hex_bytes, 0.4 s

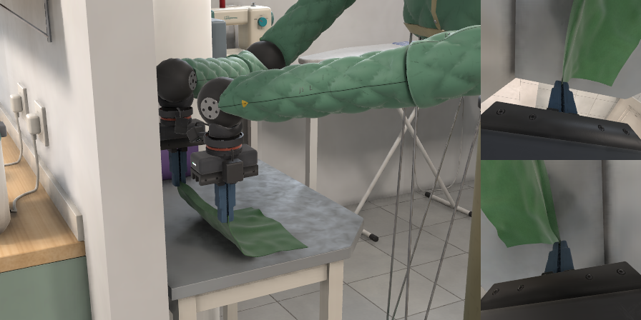R -136 462 1363, 0 100 -4, -90 -1 -43, 2. L -34 462 1164, 0 100 4, 90 -2 44, 2. Base. Camera 560, 0 30 96, 100 2 0

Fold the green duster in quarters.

80C68B7CC6D580C7DAFFF80F94C7D391B81B808FFF800800800
